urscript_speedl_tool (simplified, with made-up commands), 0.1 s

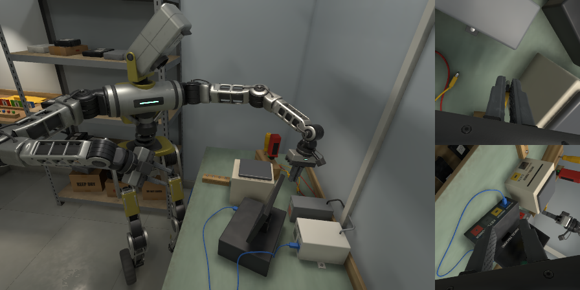R -146 458 624, 69 61 39, 25 -71 66, 33. L 340 559 788, -16 99 -3, -97 -16 -17, 8. Base. Camera 697, 3 47 88, 100 -5 0

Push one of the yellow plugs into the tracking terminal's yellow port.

right: speedl(in_tool([0.000, 0.000, 0.000, 0.00, 0.00, 0.00]), a=5)
right: rq_move(179)
left: speedl(in_tool([0.084, 0.231, -0.093, -0.45, 0.19, -0.73]), a=5)
left: rq_move(255)
set_base([0.000, 0.000, 0.00])
